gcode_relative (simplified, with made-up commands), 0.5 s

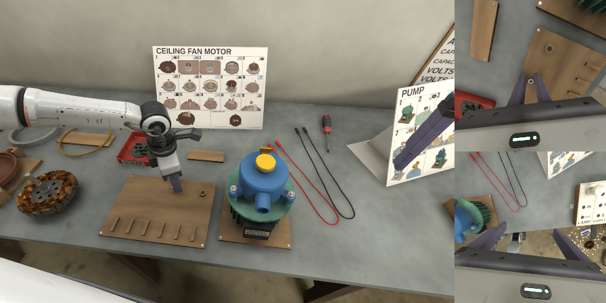R 441 -287 278, 0 0 -100, -11 -99 0, 128. L 443 263 21, 0 0 -100, -80 -60 0, 23. Base. Head 15 48. Camera 146 21 560, 65 17 -74, 26 -97 0

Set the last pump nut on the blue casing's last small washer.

T2 G91 G1 X0.0 Y0.0 Z0.0 A0.0 B0.0 C0.0 S0.3
